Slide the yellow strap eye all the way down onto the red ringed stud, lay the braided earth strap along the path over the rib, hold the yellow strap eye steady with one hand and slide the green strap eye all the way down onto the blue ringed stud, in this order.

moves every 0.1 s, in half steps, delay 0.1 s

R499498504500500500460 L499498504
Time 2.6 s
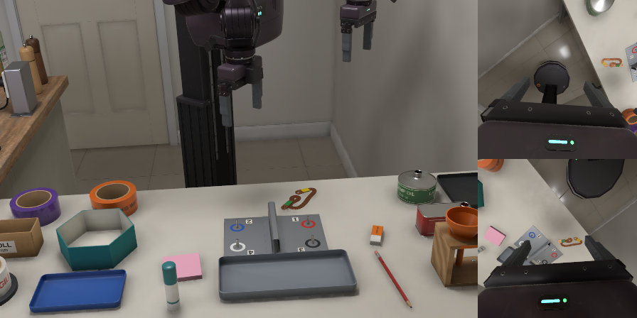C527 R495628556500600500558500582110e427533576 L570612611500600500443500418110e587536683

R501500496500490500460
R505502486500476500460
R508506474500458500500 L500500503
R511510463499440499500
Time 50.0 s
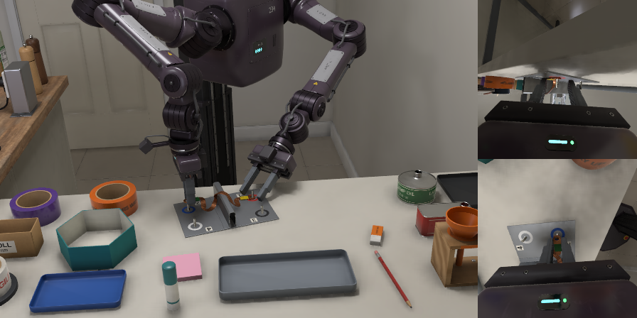C527 R462675542500600500473500596015e414565584 L498679551446551433578501438042e572614658

L500512503
L500498503500500500500
hold
hold
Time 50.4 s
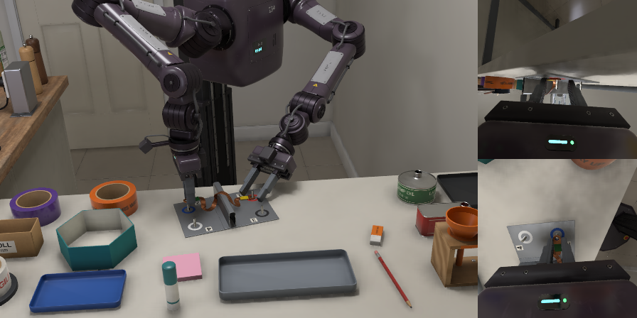C527 R462675542500600500473500596015e414565584 L498679551446550432578500438042e572614658

hold
hold
hold
L499498504500500500460
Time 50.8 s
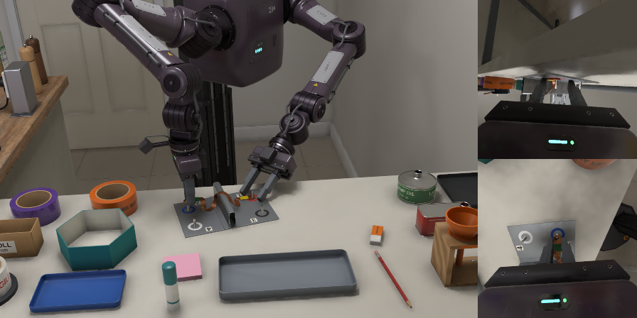C527 R462675542500600500473500596015e414565584 L498679551446550432578500438042e572614658

L499498504500500500460
L500498503500500500460
hold
hold
L500498503500500500467
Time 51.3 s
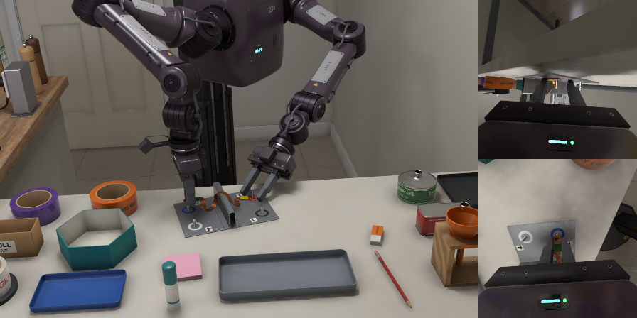C527 R462675542500600500473500596015e414565584 L497679551446550432578500438033e572614658

hold
hold
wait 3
R501500504
R504502507
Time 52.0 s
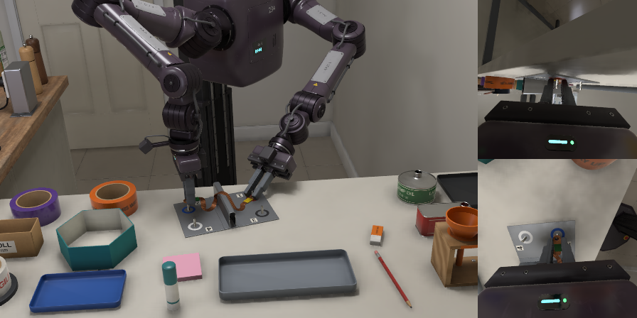C527 R462675542500600500473500596015e414565584 L497679551446550432578501438015e572614658

R503504506
R500506503
R500508503
R500510503
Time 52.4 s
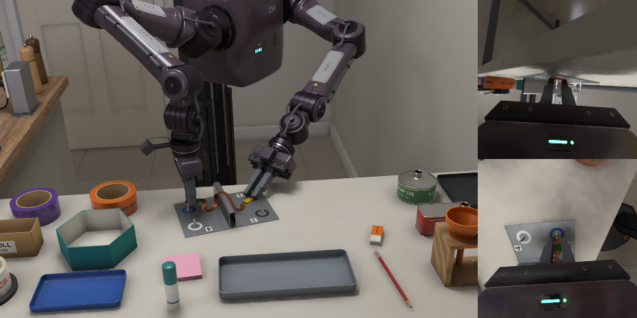C527 R462676543500600500473500596015e415565584 L497679551446550432578501438015e572614658

R500508503
R499508504
R499508504
R500508503
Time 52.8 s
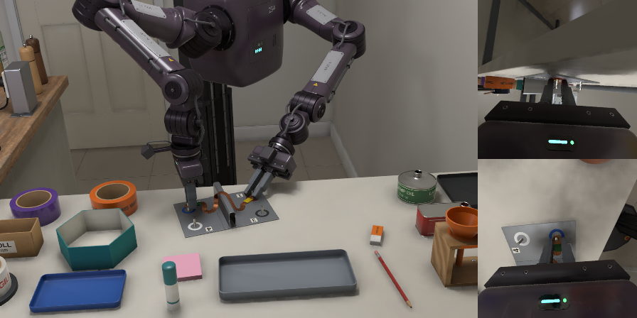C527 R462679543500600500473500596015e415566583 L497679551446550432578501438015e572614658

R499508501
R499508501
R500508503
R500506503
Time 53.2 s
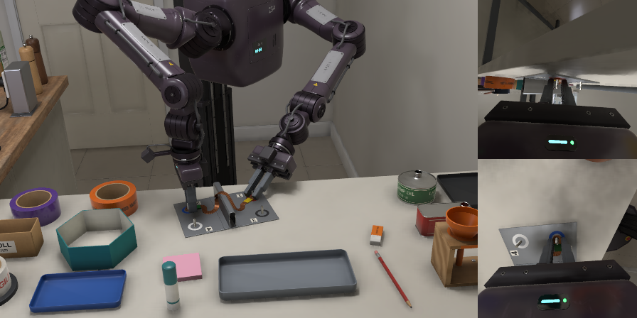C527 R462681542500600500473500596015e415567582 L497679551446550432578501438015e572614658

R500498503
hold
L500498503
hold
